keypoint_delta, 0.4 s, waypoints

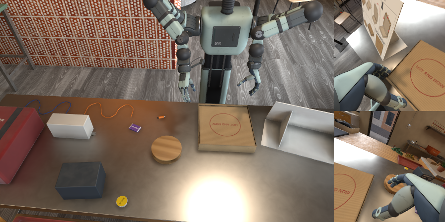R 90 804 912, 36 92 -13, -43 4 -90, 70, tips 12 -2 104, 20 81 105, 5 81 105, -8 33 56. L 369 815 957, -59 80 -14, -80 -56 20, 70, tips 13 2 104, 18 -81 105, 3 -81 105, -10 -81 102. Base. Camera 1016, -3 71 71, 100 4 0

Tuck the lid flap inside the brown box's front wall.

R500500500502500503498501495t500500500i500500500m500500500r500500500 L500501502503502499496497501t500500500i500501500m500500500r500500500 B500500500
